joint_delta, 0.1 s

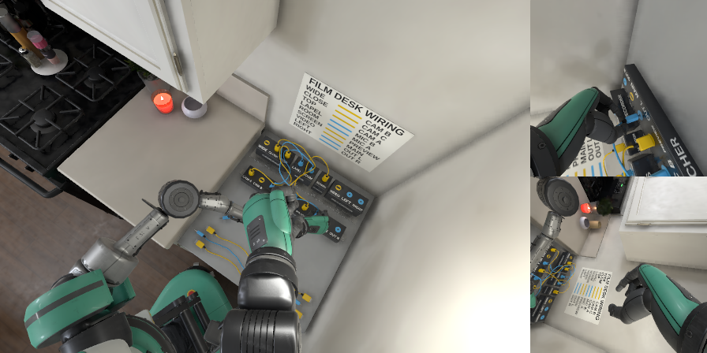R joints 112 -10 -29 68 54 -97 -43, 472 119 597, 74 2 -67, -3 100 0, 16, tips 15 25 124, 15 68 125, 7 44 74, -10 40 66, -21 39 59. L joints 99 24 -121 77 26 -36 30, 703 113 78, 64 46 -62, -58 82 1, 7, tips 17 -32 124, 15 -63 126, 7 -45 64, -10 -43 57, -22 -41 52. Torso joints 289. Base. Camera 351 68 1028, 25 26 -93, 85 -52 8

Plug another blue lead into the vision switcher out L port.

R501500500499500500500499t500500500i500500500m500499499r500500500l499500500 L512500492498533515491499t499501500i500501500m500503505r500502506l501502505 B500500500
